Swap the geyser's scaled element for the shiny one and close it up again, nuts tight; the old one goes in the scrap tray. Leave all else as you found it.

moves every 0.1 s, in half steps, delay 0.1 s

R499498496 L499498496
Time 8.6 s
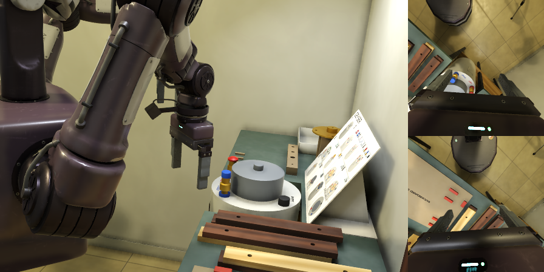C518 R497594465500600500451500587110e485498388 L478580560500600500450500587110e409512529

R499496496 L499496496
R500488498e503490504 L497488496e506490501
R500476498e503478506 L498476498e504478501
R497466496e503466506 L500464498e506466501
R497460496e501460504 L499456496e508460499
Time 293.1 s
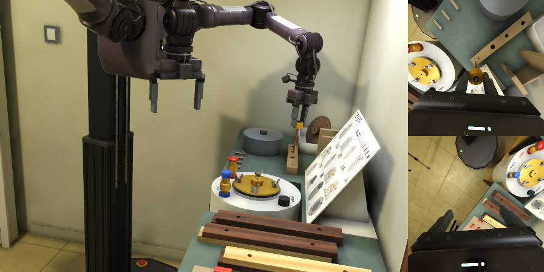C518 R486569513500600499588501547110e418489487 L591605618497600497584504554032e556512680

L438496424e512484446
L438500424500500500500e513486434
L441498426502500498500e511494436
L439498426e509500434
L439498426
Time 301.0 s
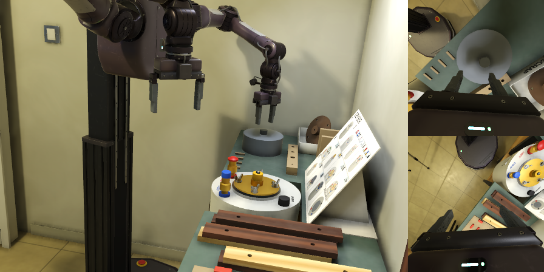C518 R486569513500600499588501547110e418489487 L570619671499600499584501555060e523521719

L503498518
L498498502
hold
hold
hold
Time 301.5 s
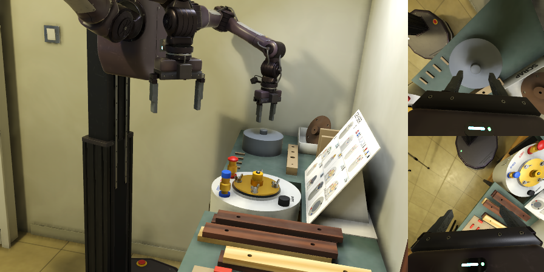C518 R486569513500600499588501547110e418489487 L572619677499600500584501555060e520521721

hold
L496498499
L495498497
hold
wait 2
L498516500
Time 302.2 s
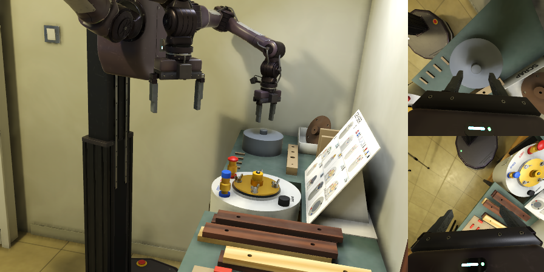C518 R486569513500600499588501547110e418489487 L571619677500600500584500555060e520521721

L500532500
L500538500
L498536498
L498528500
L496522501
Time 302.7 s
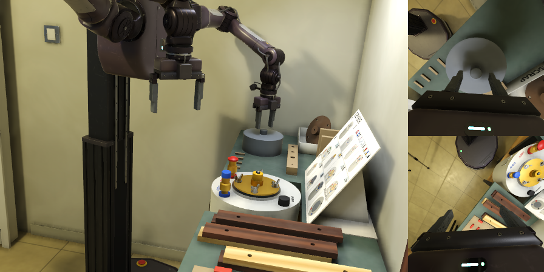C518 R486569513500600499588501547110e418489487 L572627677499600500584501555060e523521719

L498516498
L498512500
hold
hold
L498498498500500498460
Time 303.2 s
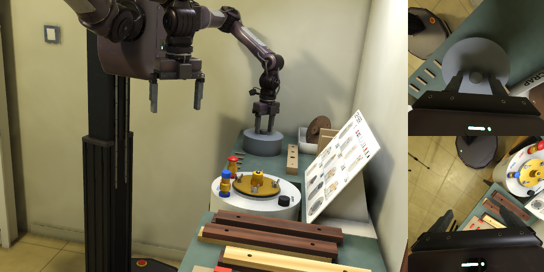C518 R486569513500600499588501547110e418489487 L572632677499600500584500555060e525521718

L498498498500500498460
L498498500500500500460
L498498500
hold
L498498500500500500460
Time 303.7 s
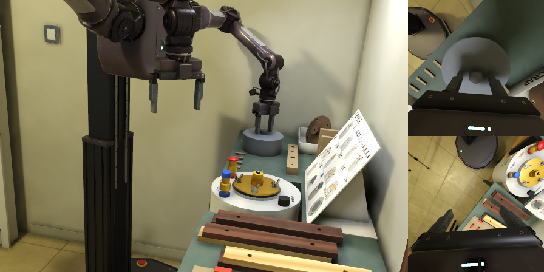C518 R486569513500600499588501547110e418489487 L572632677500600500584500555052e525521718

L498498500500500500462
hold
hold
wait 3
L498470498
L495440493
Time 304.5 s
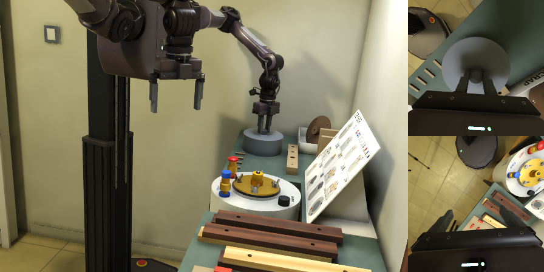C518 R486569513500600499588501547110e418489487 L572631677500600500584500555030e525521718

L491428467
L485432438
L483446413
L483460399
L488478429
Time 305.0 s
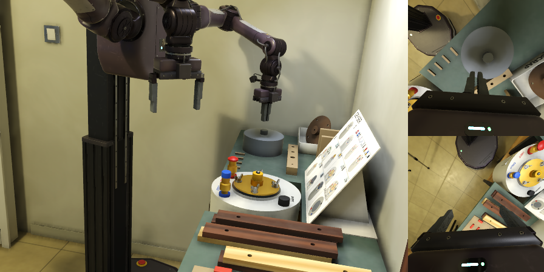C518 R486569513500600499588501547110e418489487 L569614661500600500584500555000e526520717

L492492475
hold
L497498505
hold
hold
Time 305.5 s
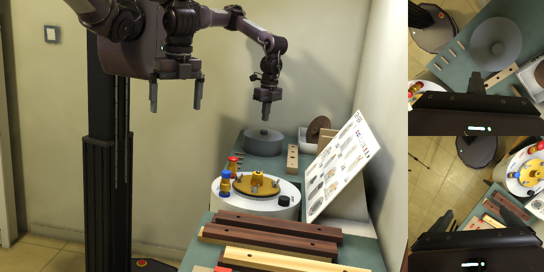C518 R486569513500600499588501547110e418489487 L568613655500600500584500555000e531519714

hold
L503510522500500500518
L507520549500500500540
L510530571500500500540
L511534579500500498540
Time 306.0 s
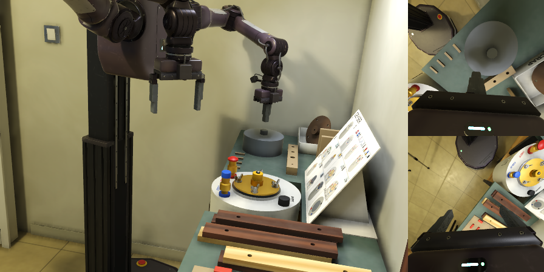C518 R486570512500600499588501547110e418489487 L570616662500600500584500555000e528520716

L512528567500500498540
L509520547500500500540
L503510524500500500535
hold
hold
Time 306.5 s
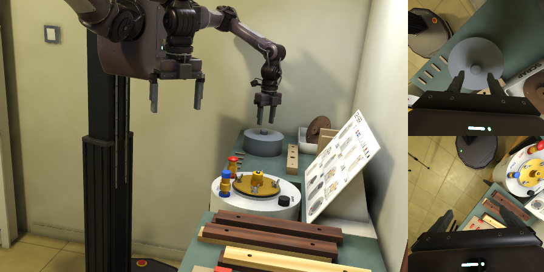C518 R486569513500600499588501547110e418489487 L572622676500600499584501555059e522521720

hold
L496518501
L496536501
L498540500
L500534500
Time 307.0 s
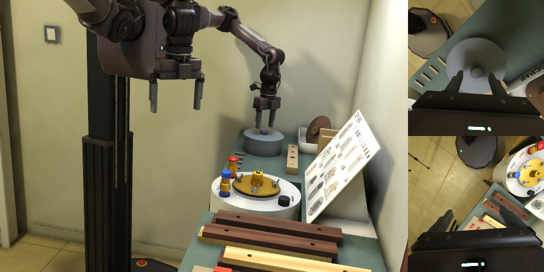C518 R486569513500600499588501547110e418489487 L572627676500600500584500555060e523521719

L498524498
L496514499
L496506501
L498504500
hold
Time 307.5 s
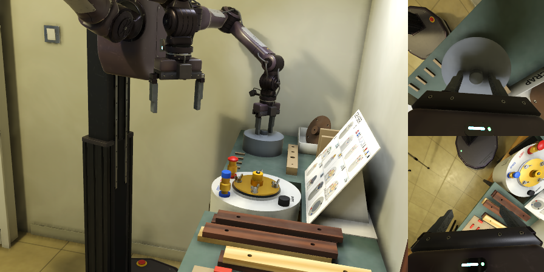C518 R486569513500600499588501547110e418489487 L572633676500600500584500555060e526522717

hold
L498498498500500500460
L498498500500500500460
L498498500500500500460
hold
L496498499500500500460
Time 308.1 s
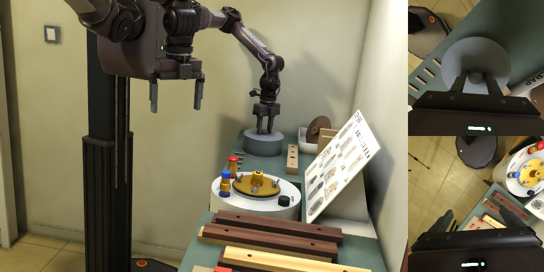C518 R486569513500600499588501547110e418489487 L572633676500600500584500555038e526522717

L498498500500500500469
L498498500
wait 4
L498490498
L498482498
L498470500
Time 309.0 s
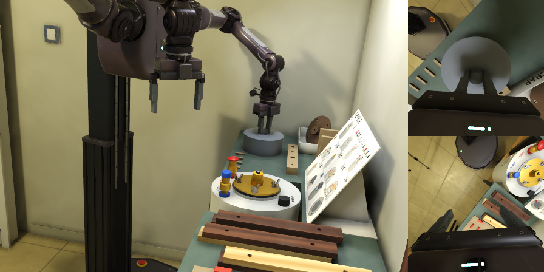C518 R486569513500600499588501547110e418489487 L572632676500600500584501555030e526522717

L496462501
L498460500
L498464500
L498478498
hold
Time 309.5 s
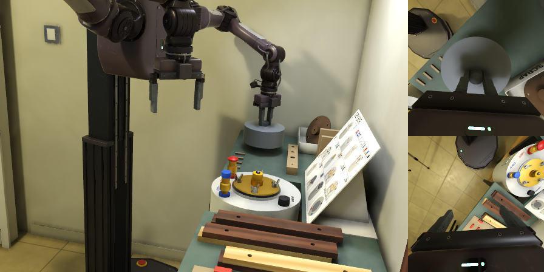C518 R486569513500600499588501547110e418489487 L572623676500600500584500555030e522521720

hold
hold
L492490475
L486480445
L484470419
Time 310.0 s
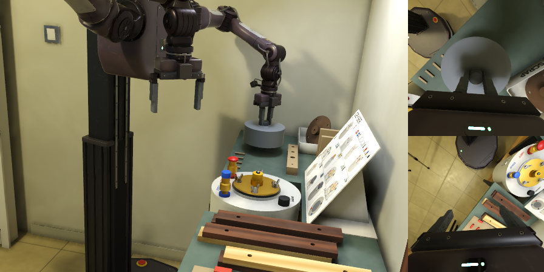C518 R486569513500600499588501547110e418489487 L571622672500600500584501555030e523521719

L482464402
Re502498500 L481464396e560488453
L481464398e563484444
L481464400e562484438
L477466400500500500500e561486433
